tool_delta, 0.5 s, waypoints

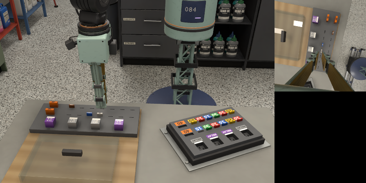R -119 562 810, 2 100 0, 3 0 100, 16. Base. Camera 659, 0 55 84, 100 0 0

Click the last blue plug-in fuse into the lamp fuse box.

R546506528500502504500 B500500500
